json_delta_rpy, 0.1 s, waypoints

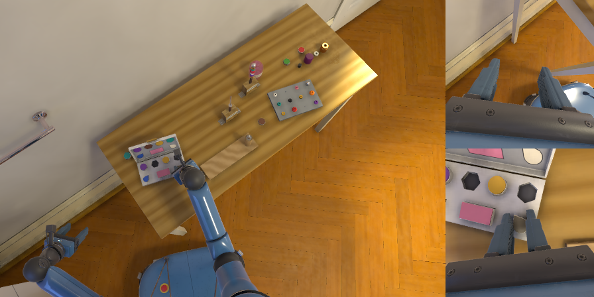R 575 -90 814, 46 24 -86, 47 -88 0, 22. L 407 332 842, 52 -24 -82, -42 -91 0, 60. Base. Camera 254 -191 2089, 27 -6 -96, -21 -98 1

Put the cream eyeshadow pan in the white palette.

{"right": {"position": {"x": -0.9, "y": 0.0, "z": -2.3}, "grip": 0.34}, "left": {"position": {"x": -0.2, "y": 0.1, "z": 0.3}, "rotation": {"roll": -0.2, "pitch": 0.0, "yaw": -0.2}}, "base": {"forward": 0.0, "left": 0.4, "turn_left": 0.0}}
